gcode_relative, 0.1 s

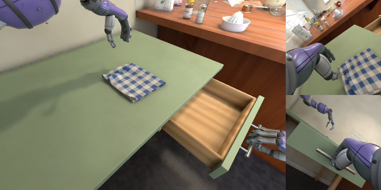R 433 -341 720, 45 55 -71, 45 55 71, 0, tips 15 40 122, 19 52 124, 4 50 124, -13 53 122. L 671 139 947, 3 -2 -100, -79 62 -4, 45, tips 15 -17 124, 21 -77 125, 4 -77 125, -13 -78 122. Base. Head 6 46. Camera 209 8 1149, 69 7 -72, 10 -100 0

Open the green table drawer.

T1 G91 G1 X-1.4 Y-1.6 Z0.0
T2 G91 G1 X0.0 Y0.0 Z0.0 A0.0 B0.0 C0.0 S45.6
